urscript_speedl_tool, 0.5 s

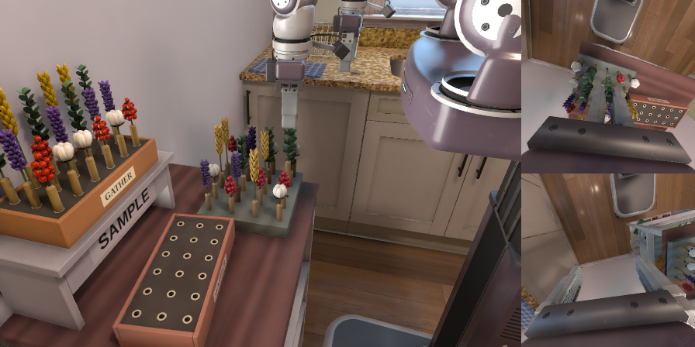R 231 264 972, 0 100 0, -32 0 -95, 94. L 55 288 651, 0 100 0, -14 0 -99, 15. Base. Camera 511, 0 54 84, 100 1 0

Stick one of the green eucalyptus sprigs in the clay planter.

speedl(in_tool([0.001, 0.000, 0.000, 0.00, 0.00, 0.00]), a=5) # right
rq_move(0) # right
speedl(in_tool([-0.048, 0.111, -0.146, 0.00, 0.00, 0.00]), a=5) # left
rq_move(216) # left
set_base([0.000, 0.000, 0.000])
